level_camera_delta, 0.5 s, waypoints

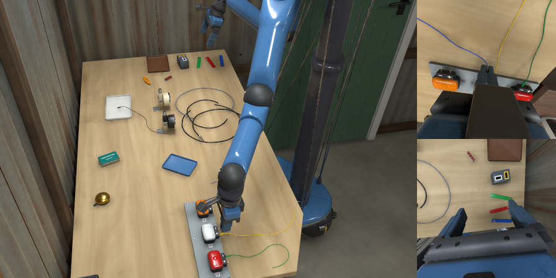R 2 886 1761, -34 94 6, -30 -17 94, 94. L 66 1045 791, -4 100 0, 24 1 -97, 4. Base. Camera 1081, 1 65 76, 100 -1 0

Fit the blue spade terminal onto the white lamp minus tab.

R499500500500500500500 L488498497499500501496 B500500500
